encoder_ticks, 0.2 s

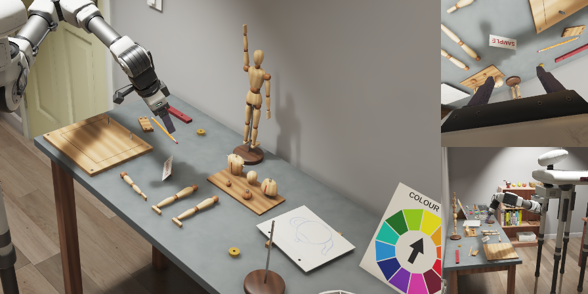R joints -36 108 87 134 100 82 98, 622 -191 184, 42 -3 -91, 30 95 11, 89. Torso joints 667. Base. Camera -373 -1293 1056, 63 56 -54, 69 -72 6
1635,3273,3033,3572,3187,2985,3162,89,667,0,0,2048

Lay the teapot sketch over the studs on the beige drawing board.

1767,3291,3101,3569,3304,3002,3109,87,666,0,0,2048
